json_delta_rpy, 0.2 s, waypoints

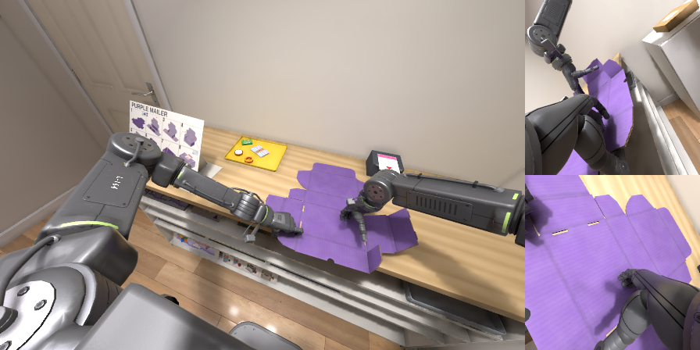R 501 -138 39, -48 -22 -85, 78 34 -53, 81, tips 13 -26 94, 18 105 94, 3 100 97, -10 105 93, -24 101 75. L 418 54 5, 9 -23 -97, -32 92 -25, 31, tips 13 -9 91, 13 -69 92, 5 -37 62, -8 -34 55, -18 -33 50. Base. Camera 124 31 566, 67 26 -69, 37 -93 0

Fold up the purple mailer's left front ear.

{"right": {"position": {"x": -2.1, "y": -1.9, "z": -10.5}, "rotation": {"roll": -1.0, "pitch": 3.0, "yaw": 0.2}, "thumb": {"thumb_x": 0.2, "thumb_y": 0.3, "thumb_z": 0.0}, "index": {"index_x": 0.0, "index_y": -4.0, "index_z": 3.0}, "middle": {"middle_x": 2.0, "middle_y": 25.0, "middle_z": -14.0}, "ring": {"ring_x": -0.1, "ring_y": 0.8, "ring_z": -0.7}, "little": {"little_x": 0.4, "little_y": 0.1, "little_z": -0.1}}, "left": {"position": {"x": 2.2, "y": -4.4, "z": 26.7}, "rotation": {"roll": 0.0, "pitch": 0.2, "yaw": -0.1}, "thumb": {"thumb_x": -0.2, "thumb_y": 0.2, "thumb_z": -0.2}, "index": {"index_x": -0.2, "index_y": -0.1, "index_z": 0.0}, "middle": {"middle_x": -0.7, "middle_y": 0.0, "middle_z": -0.2}, "ring": {"ring_x": 0.7, "ring_y": 0.0, "ring_z": 0.1}, "little": {"little_x": 0.1, "little_y": 0.0, "little_z": 0.7}}, "base": {"forward": 0.1, "left": 0.1, "turn_left": 0.0}}
